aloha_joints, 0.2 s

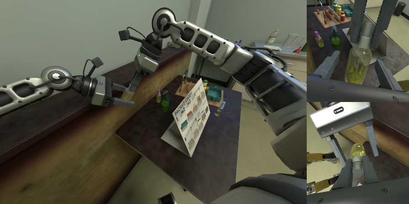R joints 88 39 -68 100 -75 81 159, 450 -60 323, 4 52 -85, 99 -11 -2, 21. L joints 81 36 -81 100 -63 45 -43, 453 -39 275, 1 -85 -52, -100 1 -5, 75. Torso joints 395. Base. Head -19 41. Camera 120 -27 526, 71 -25 -66, -33 -95 0
[1.408, 0.636, -1.405, 1.738, -1.106, 0.778, -0.754, 0.68, 1.544, 0.680, -1.195, 1.744, -1.313, 1.422, 2.781, 0.19, 0.395, 0.000, 0.000, 0.000, -0.332, 0.721]

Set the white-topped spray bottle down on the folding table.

[1.408, 0.636, -1.405, 1.738, -1.106, 0.778, -0.755, 0.68, 1.544, 0.681, -1.195, 1.745, -1.313, 1.422, 2.781, 0.00, 0.395, 0.000, 0.000, 0.000, -0.332, 0.720]
